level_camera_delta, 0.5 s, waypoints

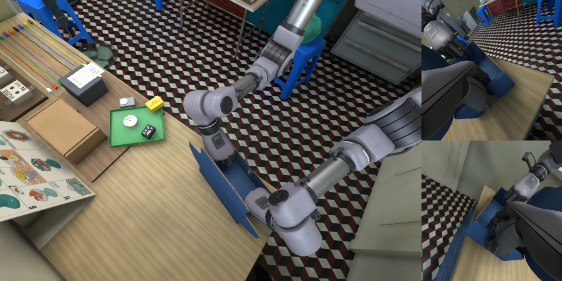R 74 653 269, -1 100 0, 64 1 -77, 24, tips 15 30 123, 22 69 125, 5 68 125, -11 40 63, -27 38 57. L 191 670 99, 4 99 -10, 45 -11 -89, 3, tips 16 -39 123, 21 -59 124, 5 -56 123, -12 -43 55, -28 -40 50. Base. Camera 1506, 5 89 45, 100 -6 0

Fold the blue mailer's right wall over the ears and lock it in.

R499501501496500496483t500503499i500495499m500497499r500500500l500500500 L506511499499500499497t504463477i498520491m500517491l500500500 B499501500
